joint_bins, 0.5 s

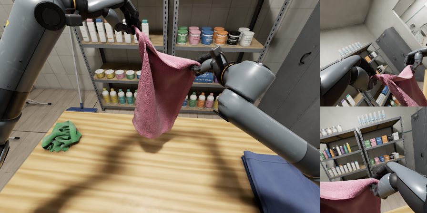R joints 31 53 -27 131 16 -66 110, 607 -113 1255, 53 64 -55, 83 -51 20, 0, tips 18 45 120, 25 62 125, 6 61 125, -13 53 121. L joints 52 48 -11 115 70 -63 12, 611 79 1376, 40 -45 -80, -55 58 -60, 0, tips 15 -45 121, 24 -58 125, 6 -55 124, -13 -51 121. Torso joints 745. Base. Head 0 42. Camera 134 0 1507, 74 0 -67, 0 -100 0

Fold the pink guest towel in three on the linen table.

155 157 124 124 154 124 79 0 128 128 128 128 128 128 128 128 128 128 128 128 127 126 107 141 65 124 179 0 128 128 128 128 128 128 128 128 128 128 128 128 129 128 128 128 128 128
